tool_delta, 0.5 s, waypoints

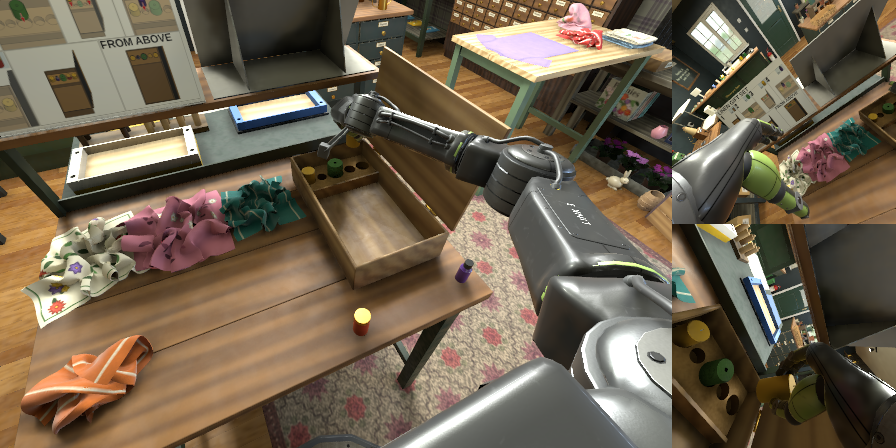R 47 435 710, 31 81 50, -57 -26 78, 32, tips 15 22 124, 24 67 125, 6 71 125, -10 43 56, -22 42 51. L -269 50 378, 0 100 0, 42 0 -91, 96, tips 15 12 123, 21 -106 124, 4 -106 125, -13 -107 122, -28 -104 102. Base. Head -25 48. Camera 607, 1 74 67, 100 -1 0

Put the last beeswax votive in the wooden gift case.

R493489573502498504486t501515497i499493498m500493498r500500500l500500500 L500500500500500500500 B500500500 E501500
